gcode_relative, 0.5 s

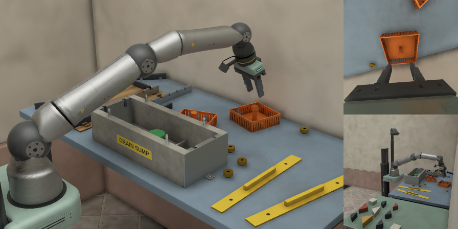R 801 -183 117, 34 -8 -94, 25 97 0, 50. Base. Camera -529 -1147 777, 63 65 -42, 71 -70 -2

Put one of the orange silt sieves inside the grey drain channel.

G91 G1 X4.2 Y-1.6 Z-16.8
